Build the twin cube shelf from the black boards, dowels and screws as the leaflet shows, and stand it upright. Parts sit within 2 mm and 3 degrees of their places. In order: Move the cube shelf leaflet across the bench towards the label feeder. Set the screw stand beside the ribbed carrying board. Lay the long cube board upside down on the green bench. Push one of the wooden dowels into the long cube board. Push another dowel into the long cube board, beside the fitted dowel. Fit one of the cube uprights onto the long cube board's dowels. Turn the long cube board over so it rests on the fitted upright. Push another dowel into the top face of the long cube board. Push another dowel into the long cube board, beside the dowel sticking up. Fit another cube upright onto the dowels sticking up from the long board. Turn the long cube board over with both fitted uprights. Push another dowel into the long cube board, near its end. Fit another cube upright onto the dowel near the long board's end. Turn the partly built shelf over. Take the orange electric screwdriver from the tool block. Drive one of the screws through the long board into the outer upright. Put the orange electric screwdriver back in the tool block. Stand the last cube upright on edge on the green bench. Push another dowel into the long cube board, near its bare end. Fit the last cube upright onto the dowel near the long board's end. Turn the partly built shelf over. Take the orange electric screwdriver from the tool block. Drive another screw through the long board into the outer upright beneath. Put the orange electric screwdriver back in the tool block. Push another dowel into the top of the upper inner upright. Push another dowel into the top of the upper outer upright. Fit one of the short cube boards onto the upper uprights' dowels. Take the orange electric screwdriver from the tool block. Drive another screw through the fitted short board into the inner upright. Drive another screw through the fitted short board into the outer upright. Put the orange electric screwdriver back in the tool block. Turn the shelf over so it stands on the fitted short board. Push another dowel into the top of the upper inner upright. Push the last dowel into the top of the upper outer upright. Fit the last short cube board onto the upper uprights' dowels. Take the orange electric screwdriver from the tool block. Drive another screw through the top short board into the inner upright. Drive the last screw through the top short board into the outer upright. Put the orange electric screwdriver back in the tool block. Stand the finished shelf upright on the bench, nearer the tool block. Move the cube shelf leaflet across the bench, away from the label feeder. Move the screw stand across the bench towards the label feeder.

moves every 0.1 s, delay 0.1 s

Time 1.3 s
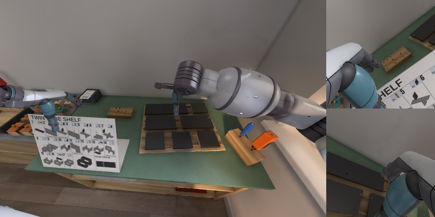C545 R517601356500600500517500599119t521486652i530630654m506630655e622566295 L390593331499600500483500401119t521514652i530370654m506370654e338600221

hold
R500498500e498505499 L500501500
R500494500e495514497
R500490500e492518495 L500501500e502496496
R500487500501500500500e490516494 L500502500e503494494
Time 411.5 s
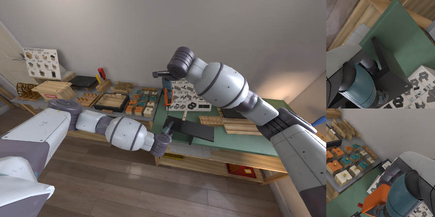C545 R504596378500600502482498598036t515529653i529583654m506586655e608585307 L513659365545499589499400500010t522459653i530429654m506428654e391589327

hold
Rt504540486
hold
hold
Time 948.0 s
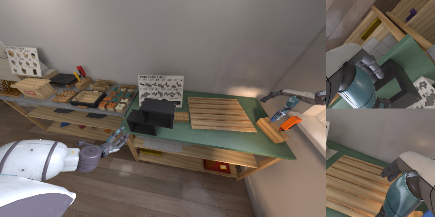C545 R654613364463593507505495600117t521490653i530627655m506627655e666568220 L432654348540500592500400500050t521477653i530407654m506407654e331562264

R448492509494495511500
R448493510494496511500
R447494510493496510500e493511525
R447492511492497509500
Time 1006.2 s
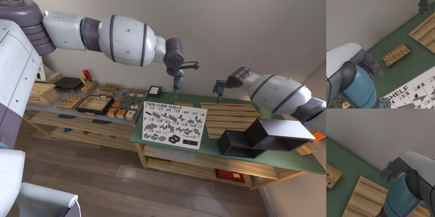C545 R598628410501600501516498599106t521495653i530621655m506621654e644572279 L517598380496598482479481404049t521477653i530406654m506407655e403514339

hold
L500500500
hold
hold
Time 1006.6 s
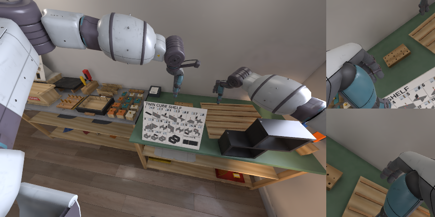C545 R598628410501600501516499599106t521495653i530621655m506621654e644572278 L517597380495598482479481404050t521477653i530407654m506407655e403513338

hold
hold
hold
hold
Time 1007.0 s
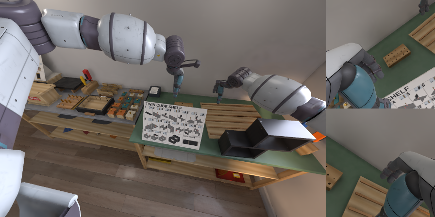C545 R598628410501600501516498599106t521495653i530621655m506621654e644572278 L517597380495598482479481404050t521477653i530407654m506407655e403513338

hold
hold
hold
hold
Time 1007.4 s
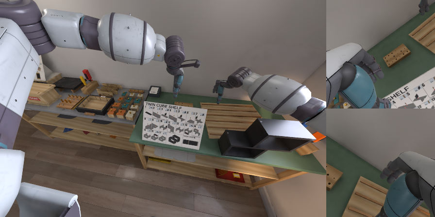C545 R598628410501600501516498599106t521495653i530621655m506621654e644572278 L517597380495598482479481404050t521477653i530407654m506407655e403513338

done
